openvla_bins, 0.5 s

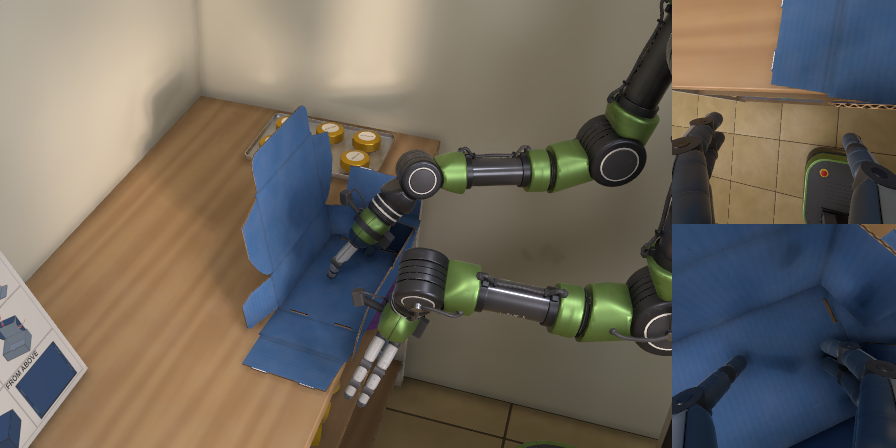R 27 67 1741, -32 54 78, 65 -47 60, 81, tips 0 -50 145, 12 48 147, -12 49 147. L 55 239 1476, -40 81 42, 29 -32 90, 126, tips 0 74 146, 12 -73 146, -12 -73 147. Base. Camera 1094, 4 -81 -59

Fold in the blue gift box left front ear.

128 129 129 128 128 128 133 128 129 129 128 128 128 128 127 128 119 128 128 128 131 130 255 128 128 128 128 128 128 128 128 128 128 128 128
